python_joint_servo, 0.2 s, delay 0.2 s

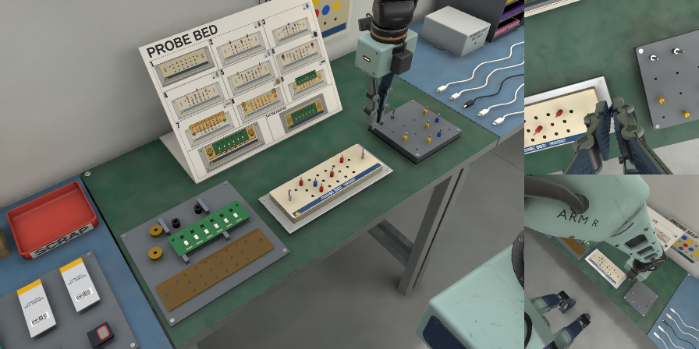R joints 5 41 -13 105 14 36 -30, 497 -134 110, 0 -1 -100, 6 -100 0, 6. Torso joints 427. Base. Camera -8 411 690, 61 -32 -72, -51 -86 -5
arm.servo_j([0.095, 0.710, -0.230, 1.830, 0.244, 0.632, -0.527])
arm.gripper.move(0.006)
torso.move(0.427)
base.move(0.000, 0.000, 0.000)

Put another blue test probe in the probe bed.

arm.servo_j([-0.119, 0.664, -0.234, 1.928, 0.258, 0.585, -0.341])
arm.gripper.move(0.000)
torso.move(0.426)
